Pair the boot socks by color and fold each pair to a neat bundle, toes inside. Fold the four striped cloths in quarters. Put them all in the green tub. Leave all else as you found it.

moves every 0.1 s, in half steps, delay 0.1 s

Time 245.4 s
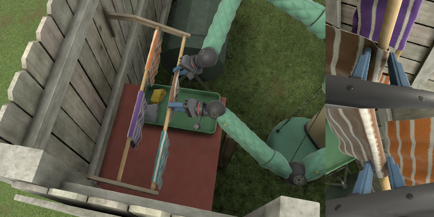C565 R501826453434574514427433516024e600777557 L492826406404518520483402504028e641870333

R504496500500500500497 L504496500500500500497
L504496500
R505496497500500500497 L504496500501500502497
hold
R504496498 L504496498500500500497
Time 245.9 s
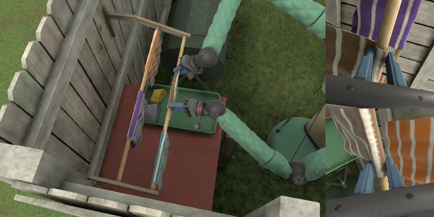C565 R502826453435574513427433516023e600777557 L492826406404517520483401503023e641870333

hold
hold
hold
hold
hold
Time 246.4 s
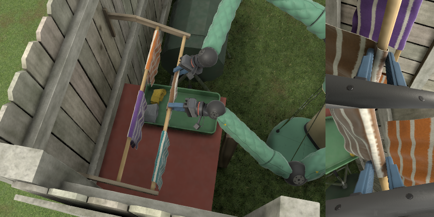C565 R502826453435574513427433516023e600777557 L492825406404517520483402504022e641870333

hold
hold
hold
hold
R506496499
hold
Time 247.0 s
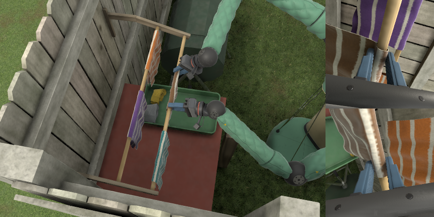C565 R502826453435574513427433516023e600777557 L492825406404517520483402504022e641870333

hold
hold
hold
R505494497
R507492497 L508496498
R512488497 L514494496
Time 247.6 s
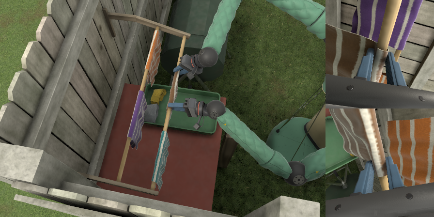C565 R502826453435574513427433516022e600777557 L492825406404517520483402504022e641870333

R512488497500500500497 L514494496500500500497
R512490497500500500497 L514494496500500500497
R509490496 L513494499
R509492496500500500497 L510494498500500500497
R508492498500500500497 L508496498500500500497
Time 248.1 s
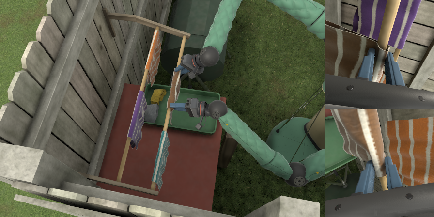C565 R503824453434574514427433516019e600776557 L494825406404518520483402504018e642871332

R506494499500500500497 L507496497501500502497
R506494499500500500497 L506496499501500502497
R505494497500500500497 L506496499500500500497
R505494497 L508494498
R507492497500500500497 L509494496500500500497
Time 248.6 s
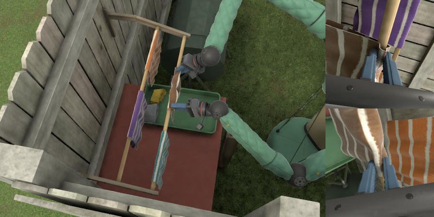C565 R504823453434574513428433516014e600776557 L495825406404517520483402503013e642871332

R510490498 L512494497
R510490498500500500497 L512494497
R510488498 L513494499
R512486497e493494486 L514494498
R512486497 L516496497
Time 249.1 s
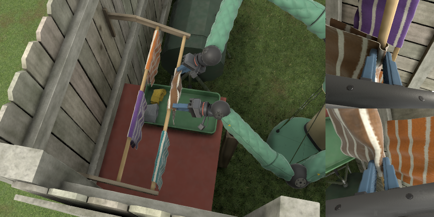C565 R505822452434574513427433516013e601776558 L497824405404517520483402503013e643872330

R514486496 L517494494
L512494497
hold
hold
hold
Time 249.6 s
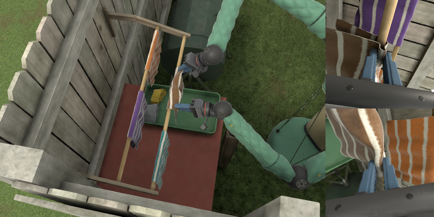C565 R507820452434574513427433516013e601774558 L499824405404517520483402503013e644873329

hold
hold
hold
hold
hold
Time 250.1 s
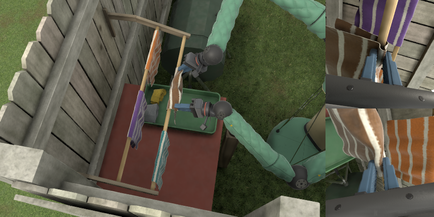C565 R507820452434574513427433516013e601774558 L499824405404517520483402503013e644873329

hold
hold
hold
hold
hold
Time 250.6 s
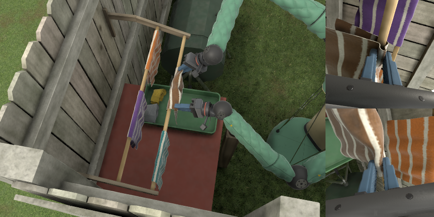C565 R507820452434574513427433516013e601774558 L499824405404517520483402503013e644873329

hold
hold
hold
hold
hold
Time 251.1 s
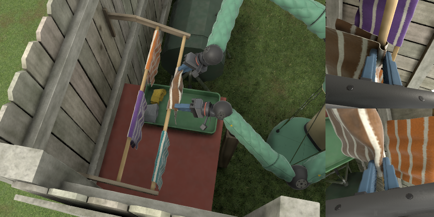C565 R507820452434574513427433516013e601774558 L499824405404517520483402503013e644873329

hold
hold
hold
hold
hold
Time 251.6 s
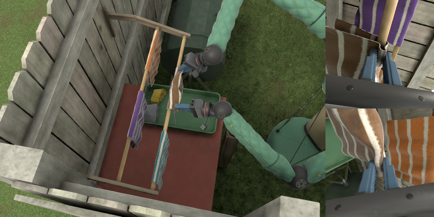C565 R507820452434574513427433516013e601774558 L499824405404517520483402503013e644873329

hold
hold
hold
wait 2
R504496498500500500493 L504496500500500500494
R504496498500500500493 L504496498500500500494
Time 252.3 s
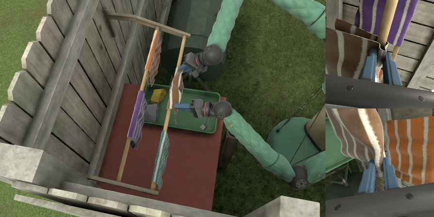C565 R507820452434574513427433516013e601774558 L499824405404517520483402503013e644873329

R504496498500500500493 L504496498500500500494
R504496498500500500494 L505496497500500500494
R505496497501500502494 L506496499500500500494
R505494497501500502494 L504496498500500500494
hold
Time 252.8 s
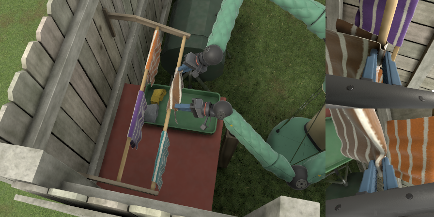C565 R507820452434574514428433516011e601774557 L499824405404518520483402503011e644873329

hold
L504496500
hold
hold
R504496500
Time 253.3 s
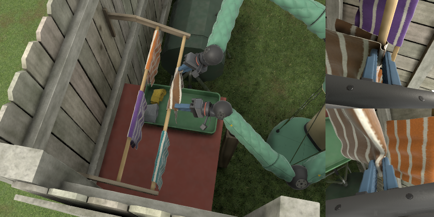C565 R507820452434574514428433516011e601774557 L499824405404518520483402503011e644873329

hold
hold
hold
hold
hold
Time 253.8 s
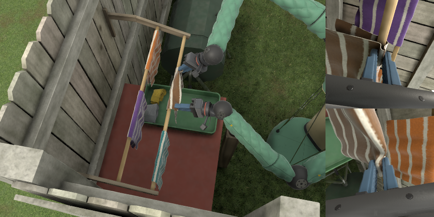C565 R507820452434574514428433516011e601774558 L499824405404518520483402503011e644873329

hold
hold
hold
hold
hold
R515490495499500498500 L512482497498500490500
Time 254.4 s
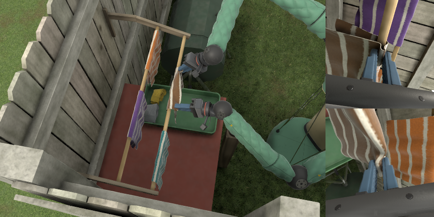C565 R507820452434574514428433516011e601774558 L499824405404518520483402503011e644873329

R530482493 L520466495494500478500e478448499
R538472491499500498500 L528452494494502472500
R540466490501500497500 L531452494493502470500
R539454488500500496500 L532442492493500470500
R536444487 L532434489492500468500
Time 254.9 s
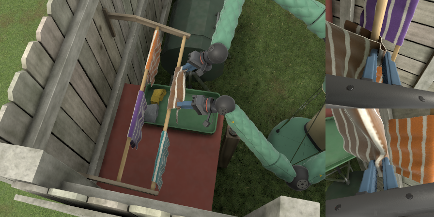C565 R513816451435575513427434516011e603773559 L503817404408535520466406507011e640861326

R533434486499500498500e500474482 L535430486494500468500
R536428483498500496500 L538428482494500468500
R539436479 L539440479492500468500
R542454476501500497500 L542458476492500468500
R548476466501500497500 L549480468494500472500
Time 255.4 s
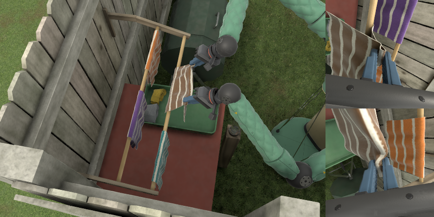C565 R521801447437577512425436516011e605766557 L511801400422560517441420513011e635839325

R552494456 L552498456494500474500
R547506445498500496500e480486458 L547506445495500476500
R535508444 L536506445496500478500
R522504463 L521504466498500486500
L509500487
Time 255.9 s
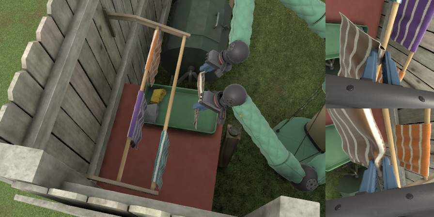C565 R532799436439579512423438516011e603761550 L522800390438577514425436516011e637833320

hold
L504496505498500501500
hold
hold
R505494491 L505496491
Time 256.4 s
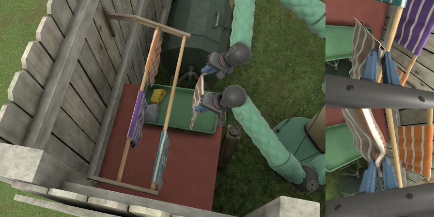C565 R533800436440579512423438517011e603761550 L523800389440579513423438517011e637832320

R505496491 L505496491
hold
hold
hold
R504496500
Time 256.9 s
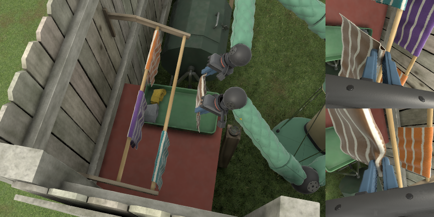C565 R533800434439579512423438516011e603761549 L523800387440579513423438517011e637832319

hold
L505496496
hold
hold
hold
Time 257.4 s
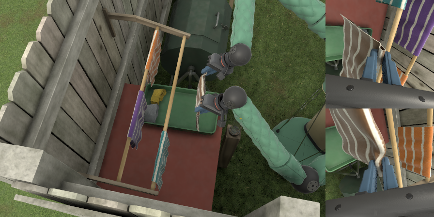C565 R533800435439579512423438517011e603761549 L523800387440579513423438517011e637832319

hold
hold
hold
hold
hold
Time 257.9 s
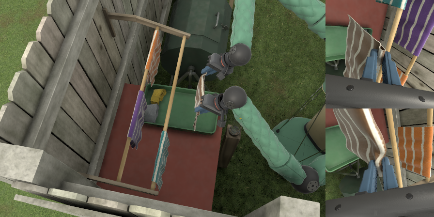C565 R533800435439579512423438517011e603761549 L523800388440579513423438517011e637832319

hold
hold
hold
hold
hold
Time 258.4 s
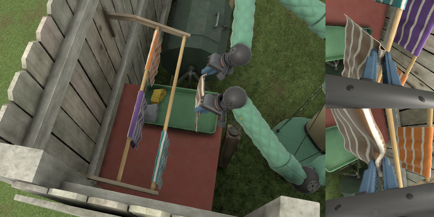C565 R533800434439579512423438517011e603761549 L523800387440579513423438517011e637832319

hold
hold
hold
hold
R497522475499500498500 L497524475499500498500
